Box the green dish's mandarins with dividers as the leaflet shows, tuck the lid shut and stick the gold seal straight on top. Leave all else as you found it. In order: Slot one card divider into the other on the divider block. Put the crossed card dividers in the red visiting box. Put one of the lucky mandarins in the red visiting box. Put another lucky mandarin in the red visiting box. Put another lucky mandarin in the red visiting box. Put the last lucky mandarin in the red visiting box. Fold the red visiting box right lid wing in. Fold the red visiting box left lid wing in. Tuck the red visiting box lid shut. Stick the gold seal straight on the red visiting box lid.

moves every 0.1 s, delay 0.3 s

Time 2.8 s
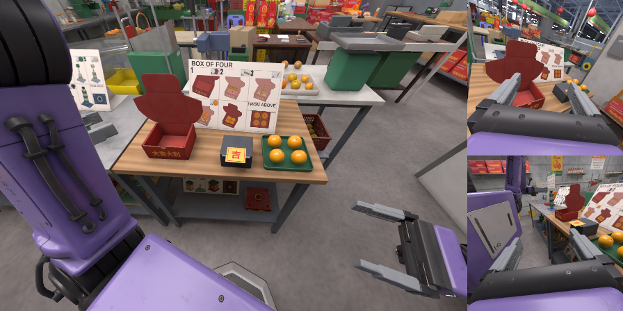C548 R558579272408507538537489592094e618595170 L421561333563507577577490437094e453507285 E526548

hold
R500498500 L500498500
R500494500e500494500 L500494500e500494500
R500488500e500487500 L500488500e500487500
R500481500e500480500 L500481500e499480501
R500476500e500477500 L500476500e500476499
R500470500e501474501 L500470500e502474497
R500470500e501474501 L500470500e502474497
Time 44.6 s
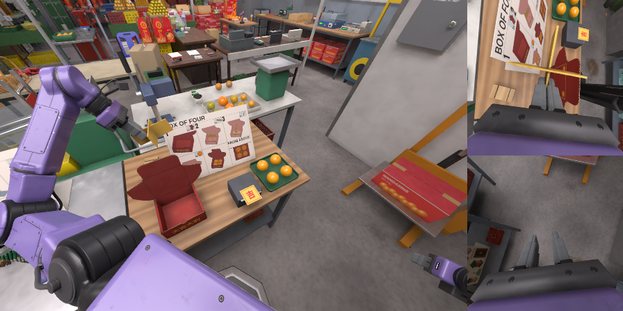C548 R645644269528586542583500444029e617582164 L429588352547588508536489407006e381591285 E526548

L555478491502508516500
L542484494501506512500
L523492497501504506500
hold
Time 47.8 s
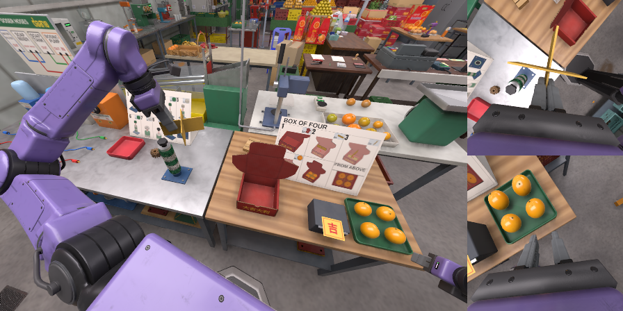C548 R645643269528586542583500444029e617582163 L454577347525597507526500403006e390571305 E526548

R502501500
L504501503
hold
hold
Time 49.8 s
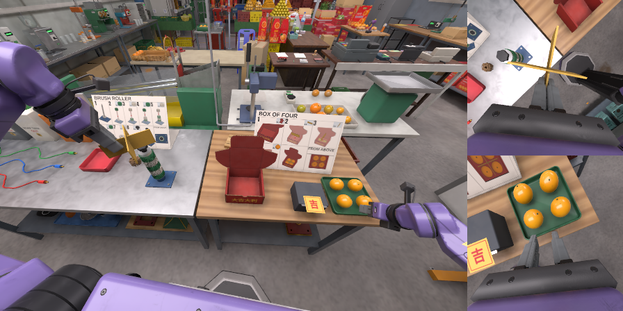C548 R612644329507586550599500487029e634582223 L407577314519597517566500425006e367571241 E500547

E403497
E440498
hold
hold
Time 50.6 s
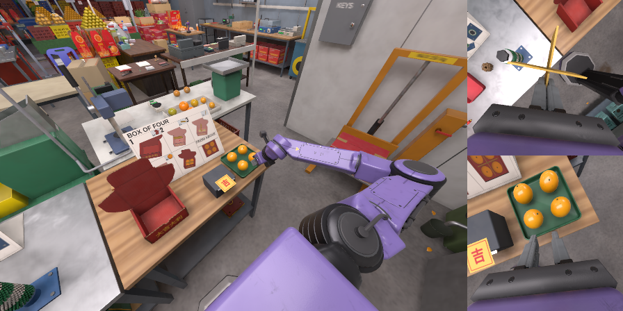C547 R528644376475586543586500550029e610582306 L375578238504597525598500482006e389571156 E462546

L510513516500504500500
L520526532500508500500
L528536544500510500500
L529537546501510500500
L530538545501511500500
L529537544501511499500
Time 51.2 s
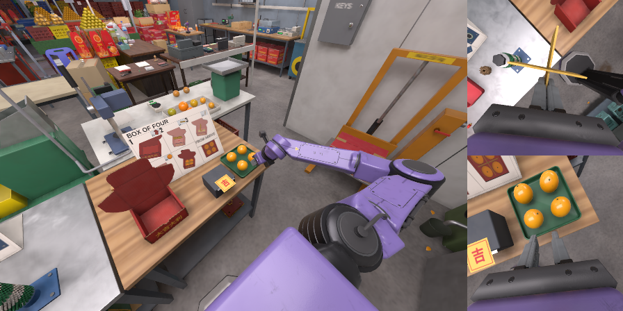C546 R528644376475586543586500550029e611582306 L380583245506597524597500476006e387569160 E462546

L529537544501511499500
L529537545502511499500
L529538546502511500500
L529538545501511500500
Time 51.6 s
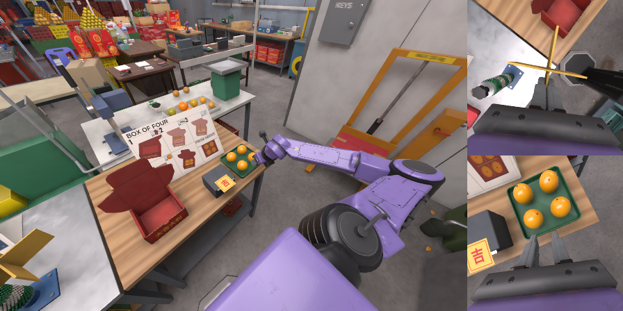C546 R528644376475586543586500550029e610582306 L390597262509597523593500463006e383562169 E462546

L529537545501511500500
L529537545501511500500
L529537545502511500500
L529537545502511500500e500508555
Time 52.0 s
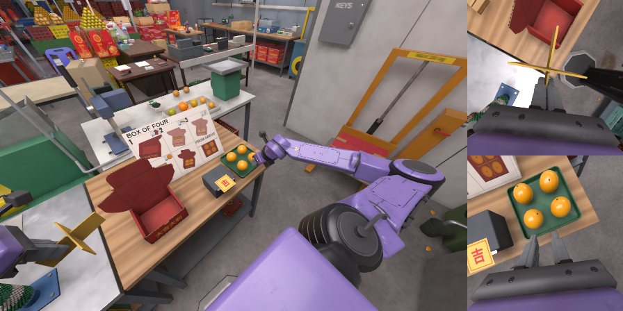C547 R528644376475586543586500550029e610582306 L401611278512597521587500451006e380558186 E462546

L529537545502510499500
L530537545501510499500
L529537545501511500500
L528535542501511500500
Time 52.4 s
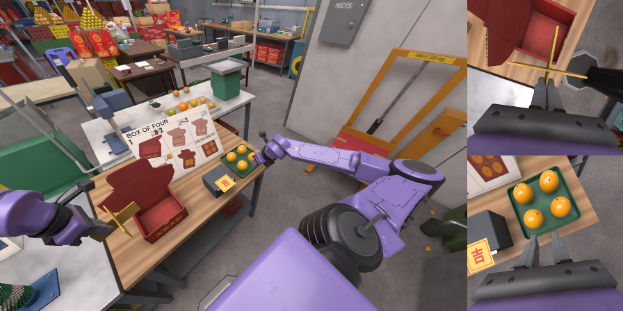C547 R528644376475586543586500550029e610582306 L411624294515597520579500439006e380559207 E462546

L519524529
L509511514
hold
hold
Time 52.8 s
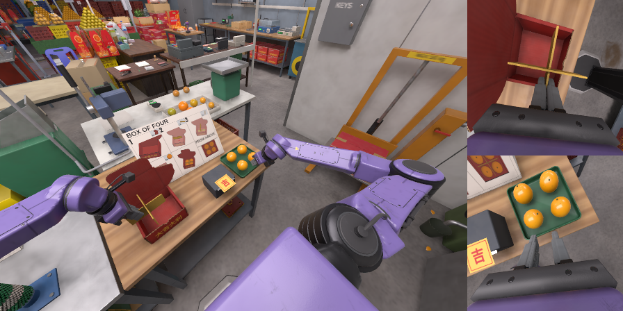C547 R528644376475587543586500550029e610582306 L421637310519597517571499429006e384564225 E462546

hold
L493511507
L487523512
L488539510
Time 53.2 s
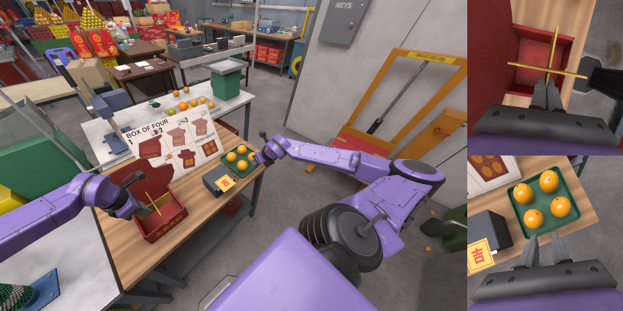C546 R528644376475586543586500550029e611582306 L422639312519597518570500429006e384565226 E462546

L494548505
L499552500
L500548499501500501518
L500532499
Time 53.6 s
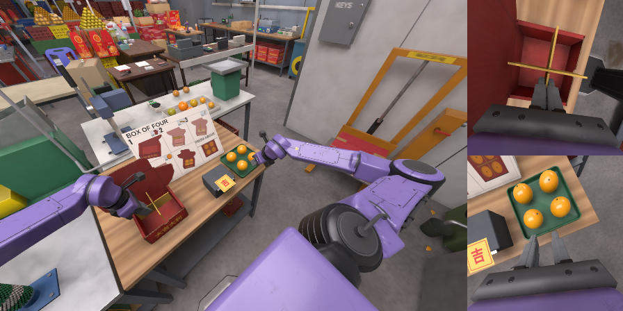C547 R528644376475587543586500550029e610582306 L419648315519597517570499428006e385571229 E462546

L500515500
hold
hold
hold
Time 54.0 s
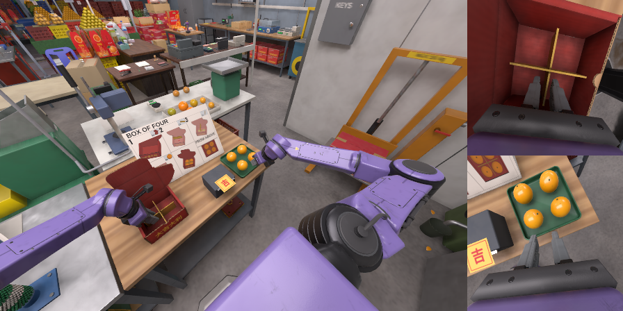C547 R528644376475586543586500550029e610582306 L419663315518597518570500428024e386578232 E462546

R493500503500499500534 L500485500
R485500507500497500540 L500471500
R476500510500495500523 L500460500
R473500511500494500500 L500462500
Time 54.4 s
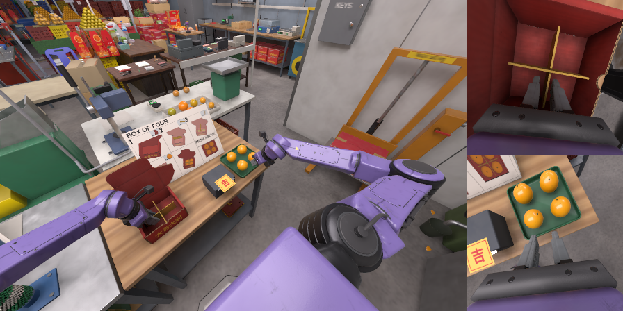C547 R528644376474586543586500550034e610582307 L419664315518597518570500428024e386577232 E462546

R480500508 L500474500
R490499504 L500488500
hold
hold
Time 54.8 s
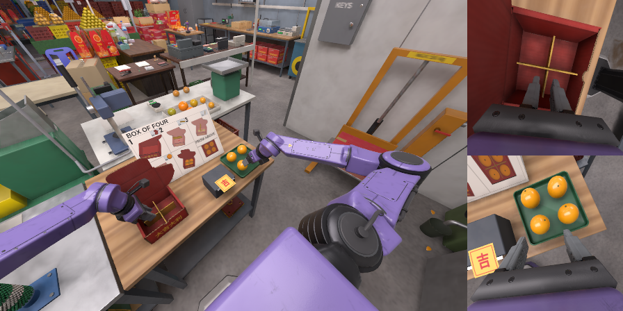C547 R520644380472587541583500555072e605580315 L419650315518597519570501429024e385570229 E462546

hold
R493518506 L494482493505499500500
R487535513 L488463487509497500500
R485545517 L481450483512497499500
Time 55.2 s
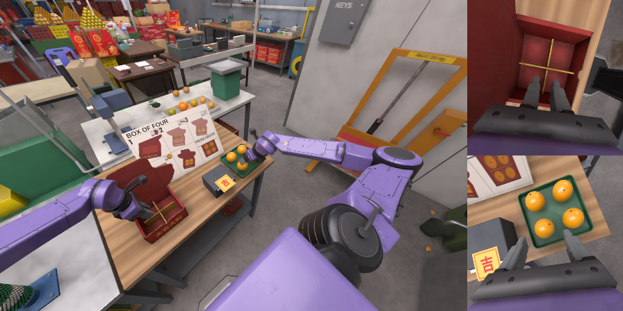C547 R518644380472587541583500556072e604580315 L419649315518597518570500428024e385570229 E462546

R487539516500500500497 L478450482510498497500
R492525510 L474452483508500495500
R496511505501500500497 L471453486506501492500
L468457489503503489500
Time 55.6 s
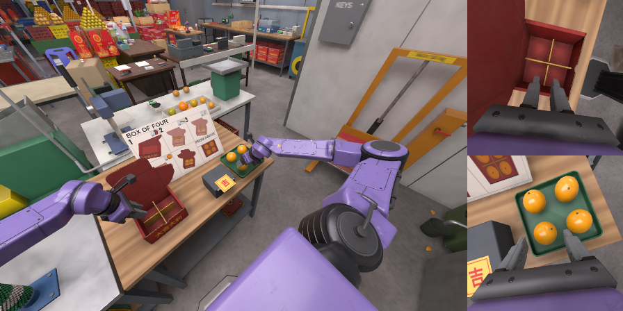C547 R514656385472587541583500556072e597579324 L414636311518594529572508431024e380565214 E462546

R501500500500500500497 L467460492500504487500
L476474495499504490500
R500501501500500500497
L498498500
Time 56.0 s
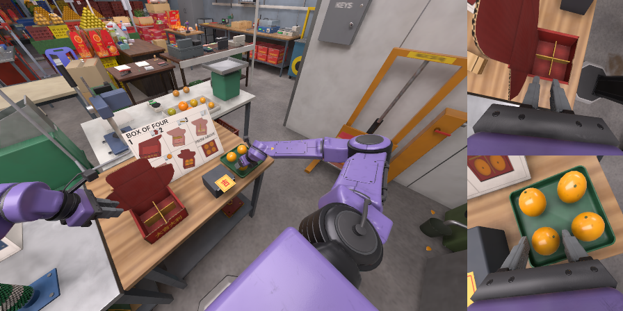C547 R512660387472586542583500556066e595579326 L405621306526590536572507431024e378563204 E462546

R500500500500500500497
hold
R500499499500500500497
R500498500
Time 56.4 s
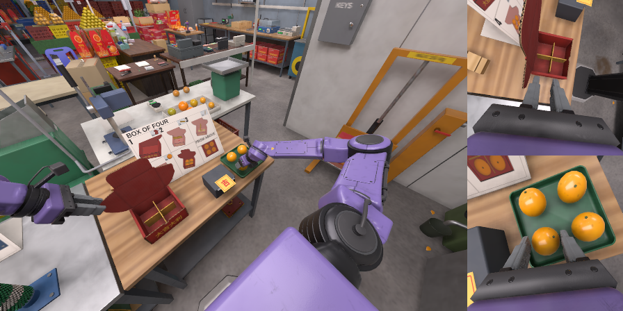C547 R513660387472586542583500556057e595579326 L399614305535587534570500428024e378563202 E462546

R500489500500500500497
R498478499500499500497
R489465492502497499497
R477457484504495498500
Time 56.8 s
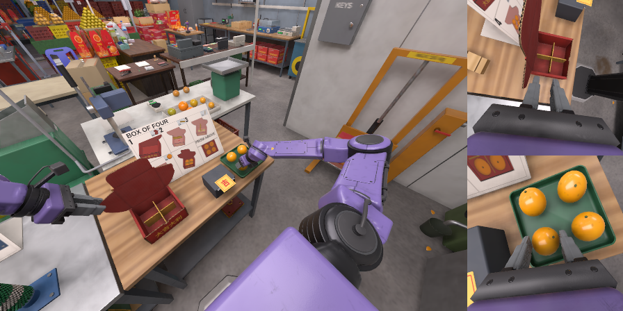C547 R513660387472587541583500556056e595579326 L399614305535587534570500428024e378563203 E462546

R467455476506494497497
R463458472505493497500
R461464468504494498500
R459469466504494499500
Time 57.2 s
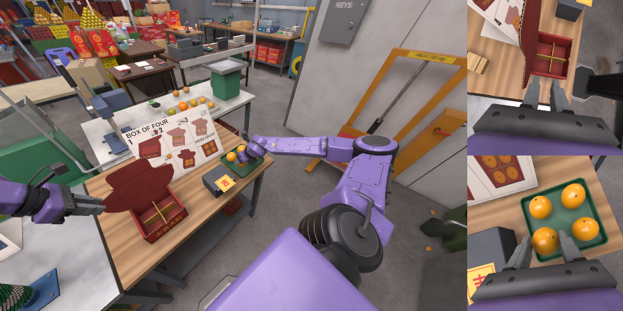C547 R507647384471586543580497559055e596577325 L399614305535587534570500428024e378563203 E462546

R457475464503495499500
R455479463503495499500
R453484463502496499500e461485523
R451488463501496499500e454486523
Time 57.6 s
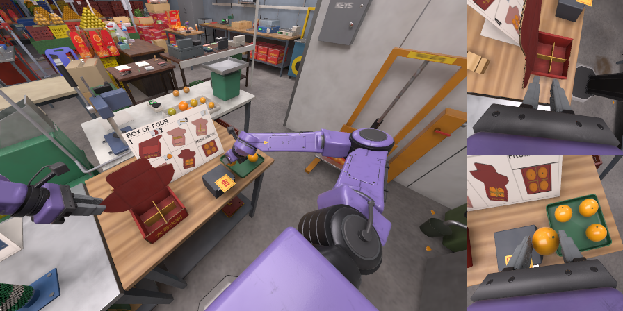C547 R493634372470584546575491565055e589573331 L399614305535587534570500428024e378563203 E462546

R450493463500497500500e449486521
R450495464500497500500e444486518
R450498464e442490515
R449501465500498501500
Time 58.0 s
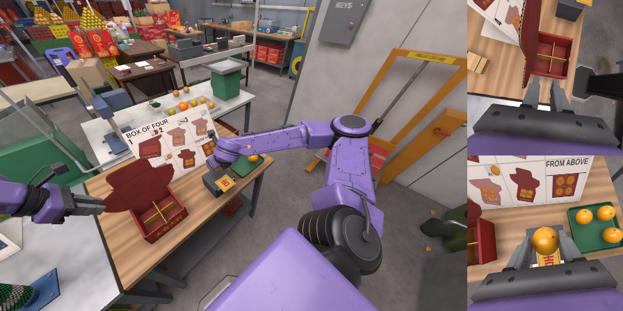C547 R476629358469583546572489569054e573567339 L399614305535587534570500428024e378563203 E462546

R448504466499498502497
R448506467 L500500500
R447508468498499502500
R447509469497500502500
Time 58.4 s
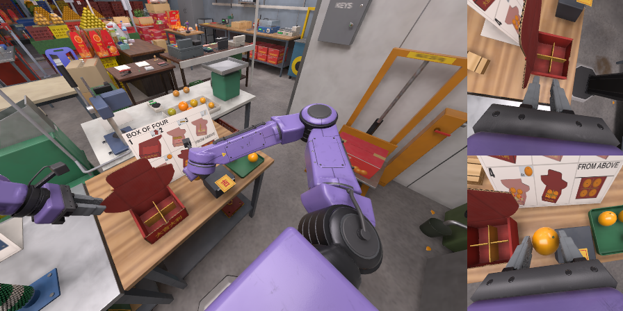C547 R457629345468583545570489570054e551565344 L399615305535587534570500428024e378563203 E462546

R447511470497500502500
R447512471497501503500
R447514472496501503500
R449517474496501504500
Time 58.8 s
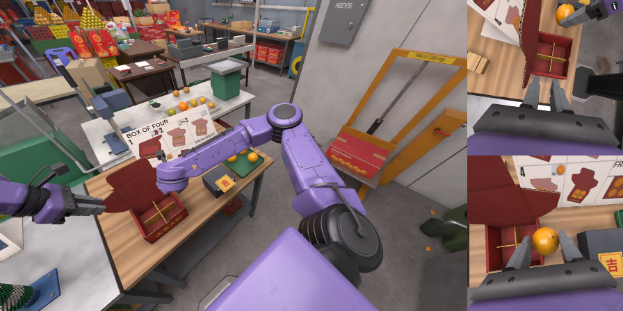C547 R438632334466584543570492571054e529566342 L399614305535587534570500428024e378563203 E462546

R457527481496501503500
R469538489
R482545497
R491543502500500501505
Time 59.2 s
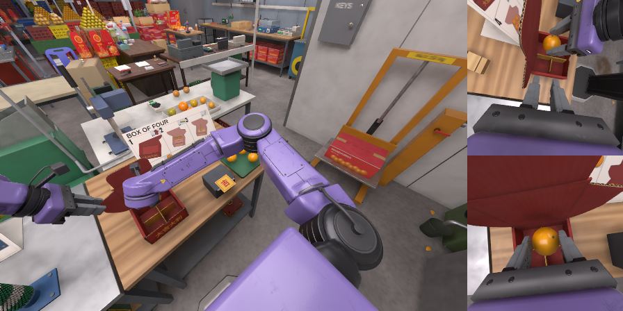C547 R418638323464585539571498570054e511573335 L399615305535587534570500428024e379563203 E462546

R497529504
R500514504
hold
hold
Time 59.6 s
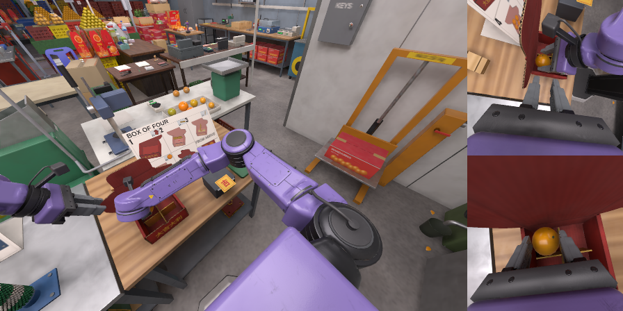C547 R411653321464585538572499569059e505582331 L399615305535587534570500428024e379563203 E462546

hold
hold
hold
R502478498
R507459498
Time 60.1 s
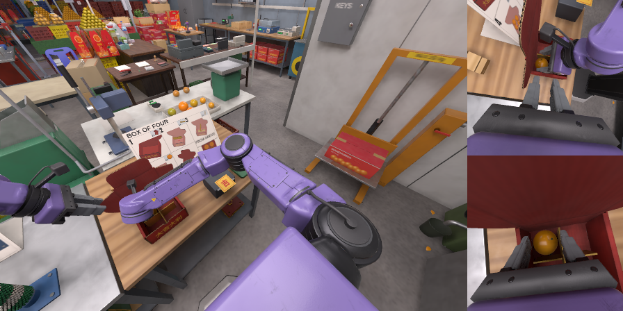C547 R411655322463585538572500570059e505582331 L399614305535587534570500428024e378563203 E462546

R522453507500499501500
R540466520501498500500
R551478530501498500500
R555486534501498499513
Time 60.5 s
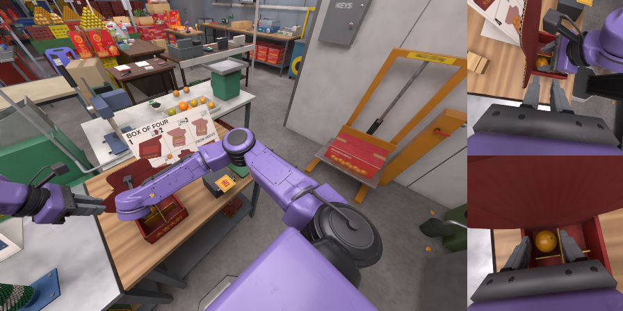C546 R414644322463585538571500570059e509576334 L399615305535587534570500428024e379563203 E462546

R556492535e563494518
R556495534501499499500e564499513
R556498534501499499500
R556500535
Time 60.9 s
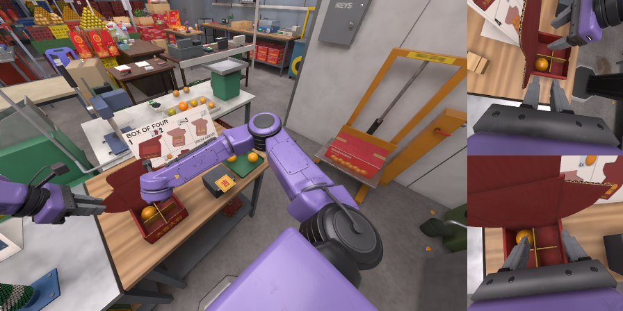C547 R433637333461584538569499572072e529571342 L399614305535587534570500428024e378563202 E462546

R557503536
R556504536500500499500
R555505535
R555506534
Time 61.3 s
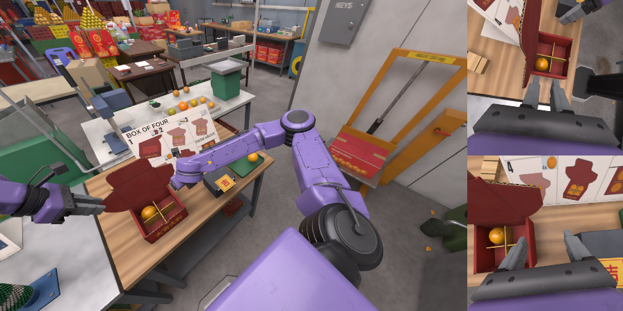C547 R453637346461584539569498573072e554571344 L399614305535587534570500428024e378563203 E462546

R555507534
R555508534
R554508535499501499500
R555508535
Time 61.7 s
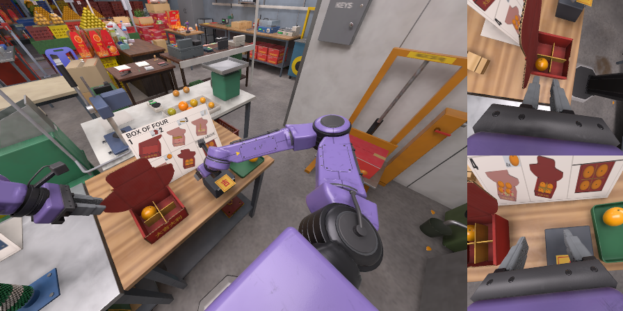C547 R474639359462584538568498573072e576573338 L399614305535587534570500428024e378563203 E462546

R554508535499502499500
R554508535
R554508535499502499500
R555508534498502499500
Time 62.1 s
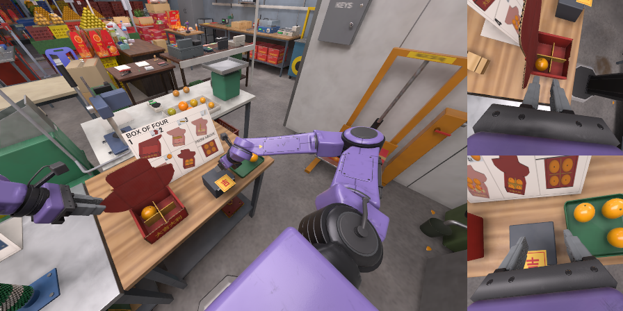C547 R494642372463585538569498572072e593576328 L399614305535587534570500428024e378563203 E462546

R555509534
R555509534498502500500
R555509534499503499500e512501486
R552507532499503499500e508499490
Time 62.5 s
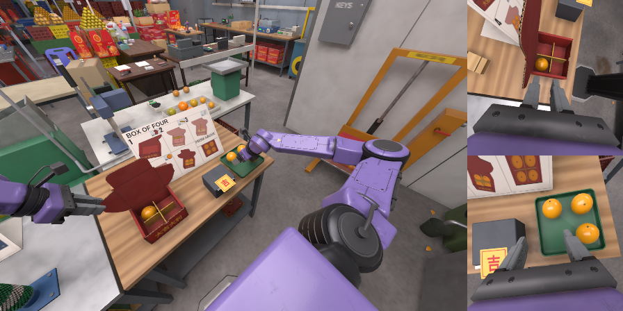C547 R514645385464586537571499571072e602579319 L399614305535587534570500428024e378563203 E462546

R536505521499502499500
R516502510
hold
R499499500
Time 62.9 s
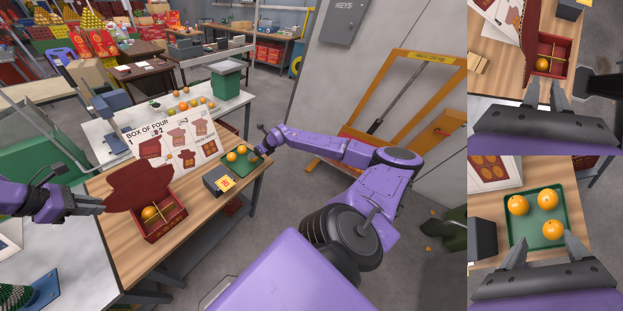C547 R532648396465586536573500569072e605580315 L399614305535587534570500428024e378563203 E462546

hold
hold
hold
R495514506
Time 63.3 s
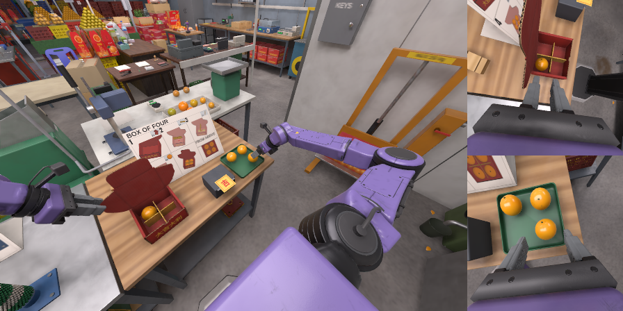C547 R533648396466587536573500569072e605580315 L399614305535587534570500428024e378563203 E462546

R489527512
R486534515
R487531514
R492520508
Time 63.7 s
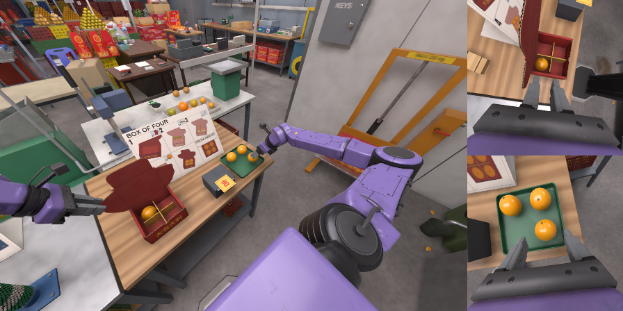C546 R531652399466587536573500569072e602580318 L399614305535587534570500428024e378563203 E462546

R497509503
hold
R501499499500500500497
R500500500
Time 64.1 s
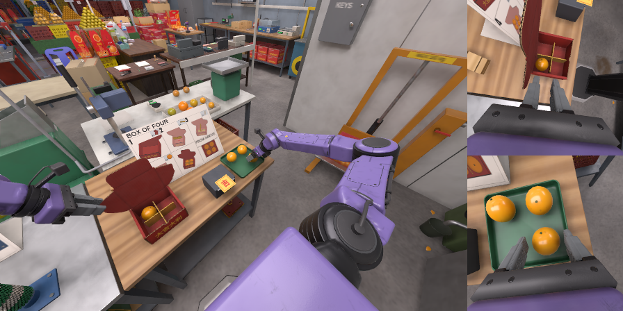C547 R528661402466587536573500569072e597579324 L399614305535587534570500428024e378563202 E462546

hold
R499500500500500500497
R500500500
R500500499500500500497
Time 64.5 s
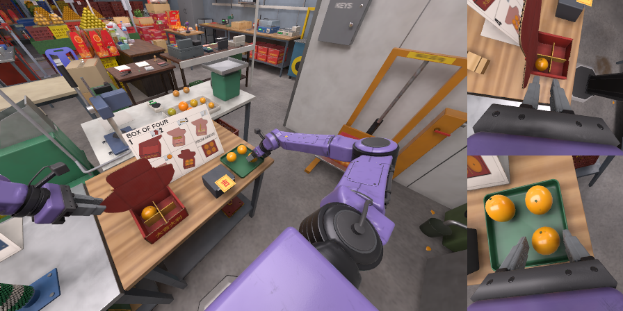C547 R528661402466587536573500569069e597579324 L399614305535587534570500428024e378563203 E462546

hold
R500500500500500500497
hold
R500500500500500500497
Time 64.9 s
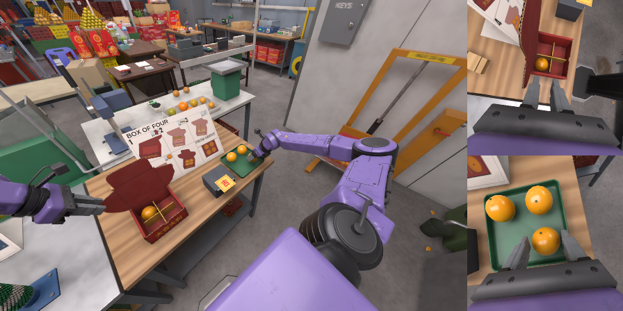C547 R528661402466587536573500569063e597579324 L399614305535587534570500428024e378563203 E462546

hold
R500500500500500500497
hold
R500499500500500500497
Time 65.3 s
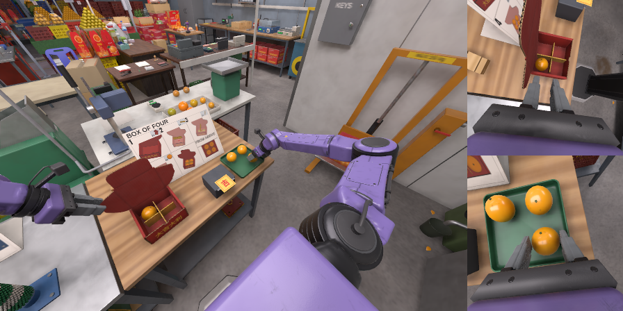C547 R528661402466587536573500569057e597579324 L399614305535587534570500428024e378563203 E462546

R500499500500500500497
R500499499500500500497
hold
R500500500500500500497
R500499500
hold
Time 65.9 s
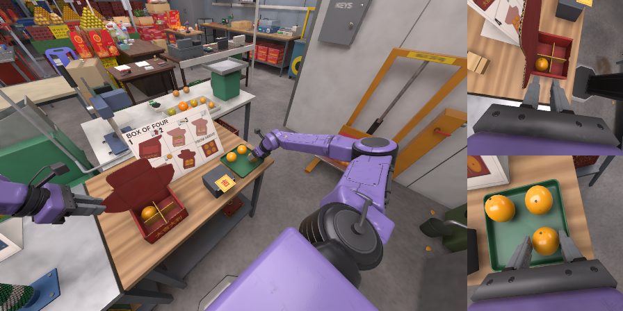C547 R528661402466587536573500569055e597579324 L399614305535587534570500428024e378563203 E462546

R500497500
R500489500
R498479498
R486470487499498500500
R473465474498496499500
R462466465497495499500
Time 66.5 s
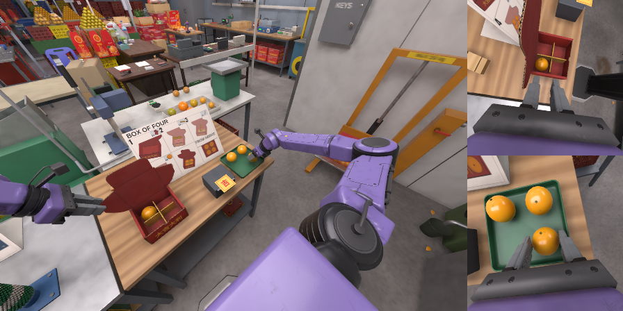C547 R528660402466587536573500569054e597579324 L399614305535587534570500428024e378563203 E462546

R458469463497496499500
R455474463498496499500
R454477463498496499500
R452479463
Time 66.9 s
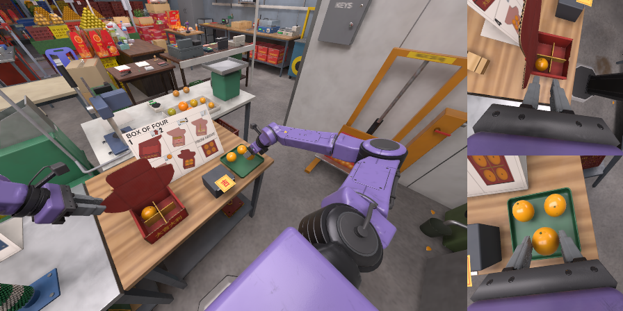C547 R518647393465588533570501572054e599578322 L399614305535587534570500428024e378563203 E462546

R451481463498497500500
R450484463
R450486464499498500500
R449488464e468491522
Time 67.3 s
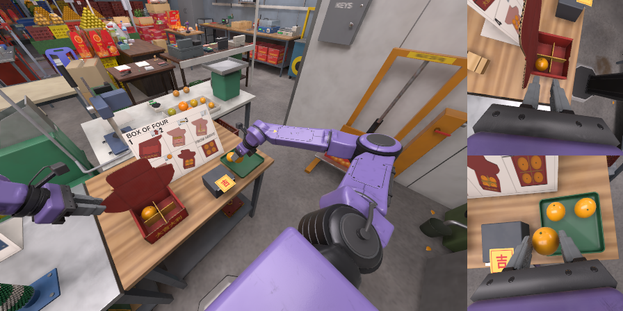C547 R501638379465589529567502574054e594576327 L399614305535587534570500428024e378563203 E462546

R449490464
R448492464
R448493465501500501500
R448495466
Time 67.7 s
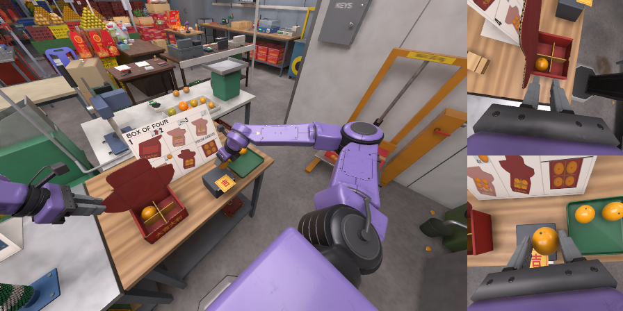C547 R483633366464589528565503576054e582572335 L399614305535587534570500428024e378563203 E462546

R448498466501501502500
R447501467502501502500
R447503467502502502500e442500508
R447505468502502502500e438502503
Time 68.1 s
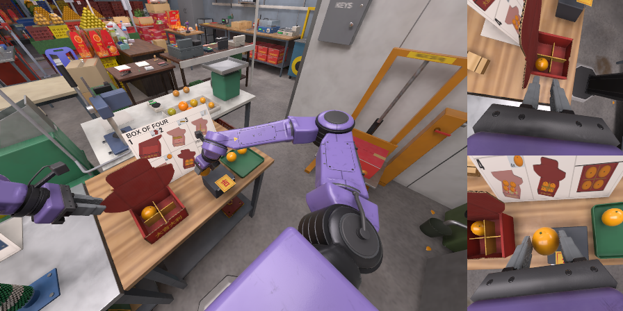C547 R463631353464589529566502575054e563567342 L399614305535587534570500428024e378563203 E462546

R447508469503503502500
R447512471504504502500
R449517473504504502500
R457528480503503502500
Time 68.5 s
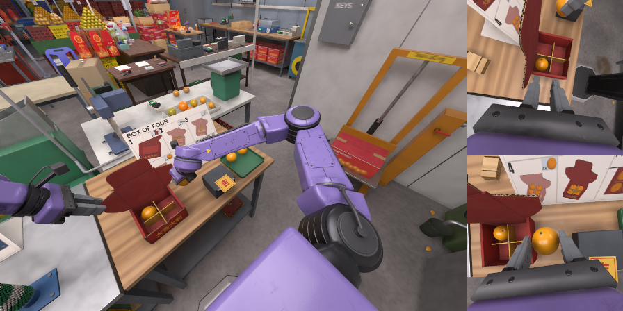C547 R444633341463588532568502574054e541567344 L399614305535587534570500428024e378563203 E462546

R469540488502502502500
R483547497
R492545503501501501505
R498530504
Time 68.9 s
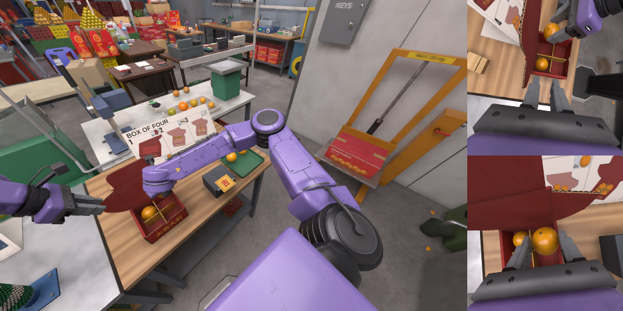C546 R426640332464585537571500570054e521572340 L399614305535587534570500428024e379563203 E462546

R500514503
hold
hold
hold
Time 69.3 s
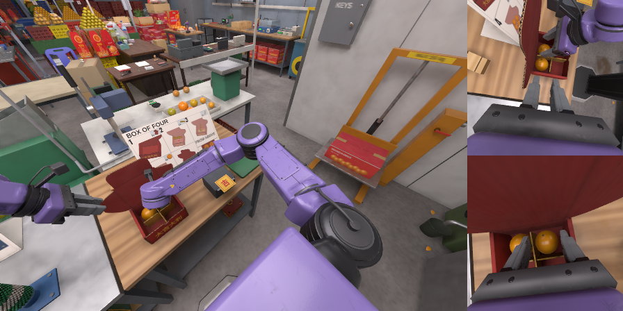C547 R422654332463585538572500569059e516579338 L399614305535587534570500428024e378563203 E462546

hold
hold
R502479498
R507460499
R520457511501501502500
